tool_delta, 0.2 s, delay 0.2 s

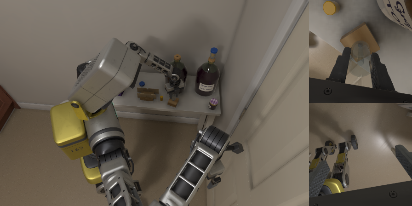R 140 709 241, 0 100 0, 37 0 -93, 110. L 103 1140 873, 0 100 0, 94 0 35, 32. Camera 1221, -2 81 58, 100 2 0

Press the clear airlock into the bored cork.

R500500500 L505504420501500492493
